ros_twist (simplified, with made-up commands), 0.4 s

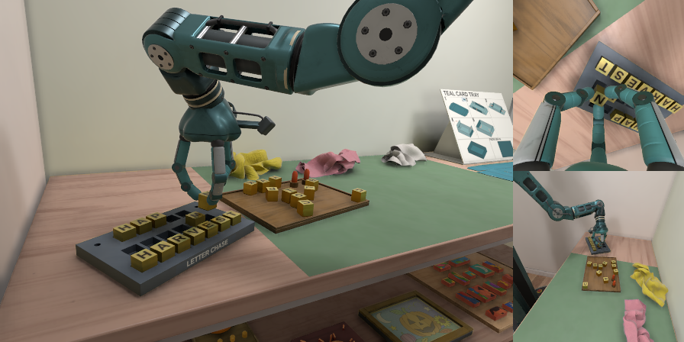R 513 86 64, 0 0 -100, -14 99 0, 21, tips 0 -16 152, 17 10 151, -17 10 152. Camera 109 419 248, 64 -72 -26, -73 -68 6

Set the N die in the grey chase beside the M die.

twist: {linear: {x: 0.000, y: 0.000, z: -0.010}, angular: {x: 0.00, y: 0.00, z: 0.00}}
gripper: {position: 0.006}
thumb: {thumb_x: 0.000, thumb_y: 0.000, thumb_z: 0.000}
index: {index_x: 0.000, index_y: 0.000, index_z: 0.000}
middle: {middle_x: 0.000, middle_y: -0.002, middle_z: 0.000}
